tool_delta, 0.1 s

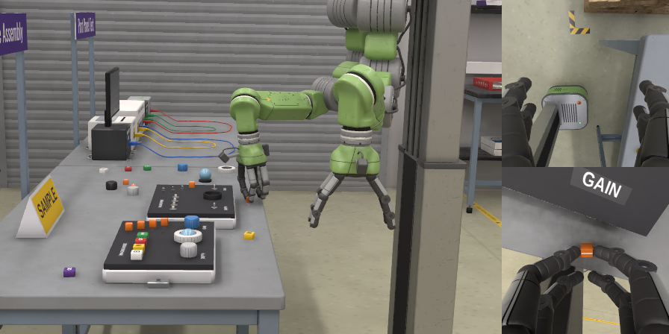R 23 496 2012, 13 99 5, -39 0 92, 15, tips 18 -13 147, 18 18 147, -18 10 147, -18 -10 147. L 204 391 1400, 0 100 1, -100 0 0, 126, tips 18 74 147, 18 -74 147, -18 -74 147, -18 74 147. Base. Camera 518, 0 20 98, 100 -2 0

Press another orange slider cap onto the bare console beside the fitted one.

R499500501500500500501t500500500i500500500m500495500r500505500 L500500500 B500500500
